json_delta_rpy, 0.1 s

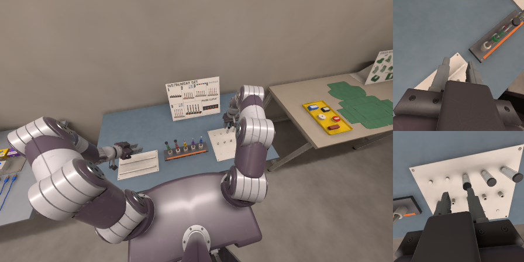R 494 -362 110, -1 1 -100, 0 -100 -1, 34. L 421 248 179, 43 -52 -74, -76 -65 1, 34. Base. Camera 11 -16 890, 53 -12 -84, -23 -97 0

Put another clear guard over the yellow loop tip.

{"right": {"position": {"x": 1.6, "y": -4.7, "z": -4.0}}}
